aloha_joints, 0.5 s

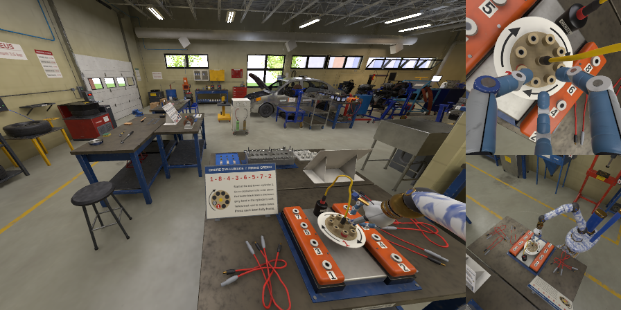R joints 59 31 38 89 6 47 23, 589 -208 223, 45 20 -87, 56 -82 10, 34, tips 0 -24 147, 23 13 147, -21 12 147. Torso joints 558. Base. Camera 29 174 752, 86 22 -46, 25 -97 0
[1.028, 0.537, 0.669, 1.548, 0.105, 0.828, 0.396, 0.24, 0.000, -0.024, 0.147, 0.023, 0.013, 0.147, -0.021, 0.012, 0.147, 0.558, 0.000, 0.000, 0.000]

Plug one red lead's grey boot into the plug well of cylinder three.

[1.110, 0.465, 0.693, 1.566, 0.154, 0.896, 0.345, 0.23, 0.000, -0.024, 0.147, 0.021, 0.012, 0.147, -0.021, 0.012, 0.147, 0.558, 0.000, 0.000, 0.000]
